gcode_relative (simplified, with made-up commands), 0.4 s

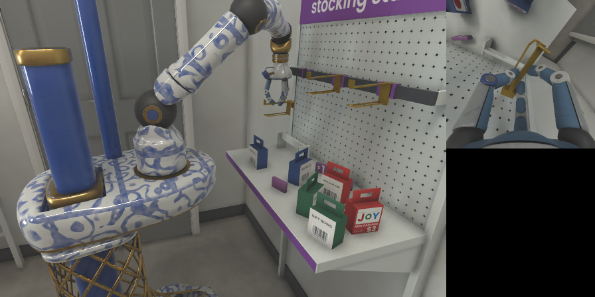R 565 140 229, 4 1 -100, 17 98 2, 19, tips 0 -10 147, 18 11 147, -18 11 147. Base. Camera -79 -716 461, 39 84 -38, 90 -43 -2

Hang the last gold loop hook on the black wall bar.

G91 G1 X-13.5 Y-29.7 Z99.8 A0.0 B1.4 C0.4 S4.5
